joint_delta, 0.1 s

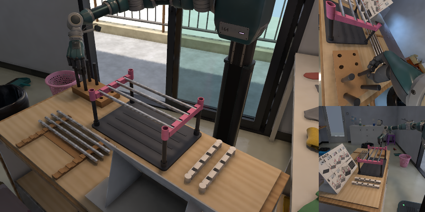R joints 67 75 -78 59 127 -65 -75, 516 -518 933, -1 0 -100, 69 72 0, 9, tips 15 34 125, 24 59 126, 6 58 126, -10 41 65, -21 39 59. Torso joints 733. Base. Camera 1190 453 1536, -65 -50 -58, -62 79 2

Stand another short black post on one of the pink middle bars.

R506503502504495495506491t500505499i500499500m500498499r500500498l500500499
